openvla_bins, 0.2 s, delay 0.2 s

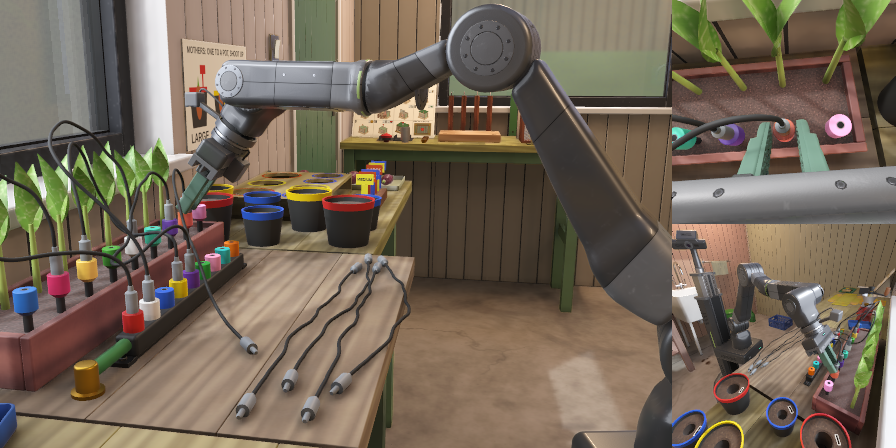R -240 -35 1083, -57 77 29, 19 -22 96, 24. Base. Camera 314, 0 -98 -22

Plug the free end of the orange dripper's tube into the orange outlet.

132 122 125 128 128 128 56 128 128 128
